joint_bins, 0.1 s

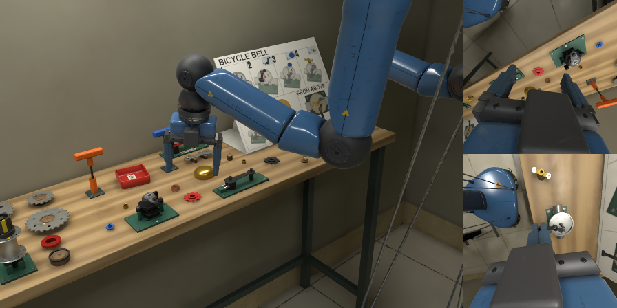R joints -14 14 88 15 -100 -85, 498 -53 83, -5 25 -97, 98 21 0, 5. L joints 39 0 115 3 -107 115, 375 438 131, 14 4 -99, 45 89 11, 94. Torso joints 801. Base. Camera -516 733 603, 83 -36 -43, -42 -91 -4

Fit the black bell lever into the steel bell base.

128 128 127 128 129 128 0 128 128 128 128 128 128 255 128 128 128 128
